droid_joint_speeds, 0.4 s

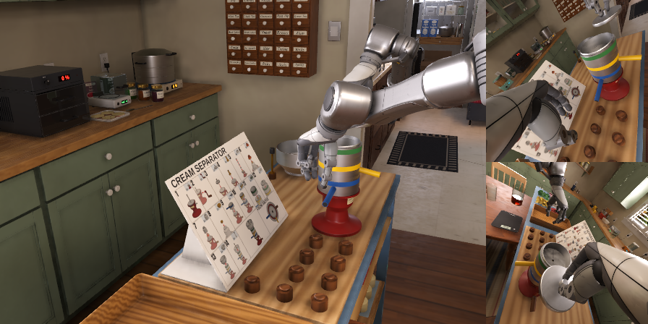R joints 55 36 -35 133 67 -94 29, 515 -39 339, 0 0 -100, 50 86 0, 2, tips 16 37 134, 17 63 136, 7 47 72, -11 45 64. L joints 78 97 -92 135 74 -32 23, 528 311 269, 0 1 -100, -76 64 0, 39, tips 14 -23 134, 26 -79 136, 7 -79 135, -11 -43 71. Torso joints 809. Base. Camera 267 1254 679, 41 -84 -35, -90 -43 -2

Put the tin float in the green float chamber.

[0.29, -0.40, -0.31, -0.38, -0.25, 0.05, 0.13, 1.00, 0.000, 0.000, 0.000, 0.000, 0.000, 0.000, 0.000, 0.000, 0.000, 0.000, 0.000, 0.000, 0.00, 0.00, 0.00, 0.01, -0.01, -0.01, 0.01, 0.62, 0.000, 0.000, 0.000, 0.000, 0.000, 0.000, 0.000, 0.000, 0.000, 0.000, 0.000, 0.000, 0.000, 0.000, 0.000, 0.000]
